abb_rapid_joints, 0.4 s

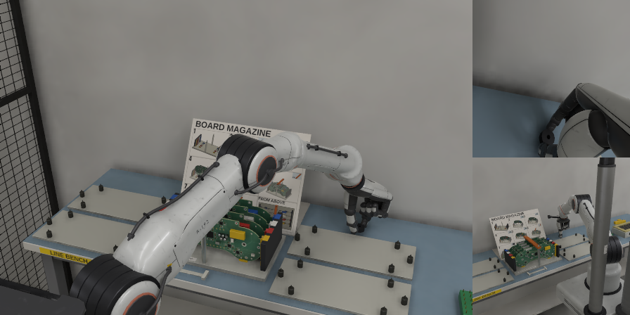R joints 20 65 52 -22 31 12, 862 -300 14, -1 -1 -100, 87 -50 0, 11, tips 21 42 176, 22 88 178, 9 62 95, -14 58 84, -30 58 76. Torso joints 557. Base. Camera -508 -430 920, 83 31 -45, 35 -94 -1
MoveAbsJ [20.2,65.3,52.1,-22.1,31.0,12.3], vmax, fine, tool0;
g_MoveTo 11.3;
Set_thumb [21.3,42.2,176.4];
Set_index [22.3,87.8,178.3];
Set_middle [9.4,61.8,94.9];
Set_ring [-13.6,57.7,84.4];
Set_little [-30.2,57.7,76.4];
Set_torso [556.6];
Set_base [0.0,0.0,0.0];

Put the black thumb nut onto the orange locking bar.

MoveAbsJ [20.1,65.2,52.3,-22.2,31.1,12.5], vmax, fine, tool0;
g_MoveTo 0.0;
Set_thumb [23.1,54.1,173.2];
Set_index [23.9,75.8,175.1];
Set_middle [9.5,62.8,89.2];
Set_ring [-14.8,60.2,79.8];
Set_little [-30.5,59.5,72.3];
Set_base [0.0,0.1,0.0];
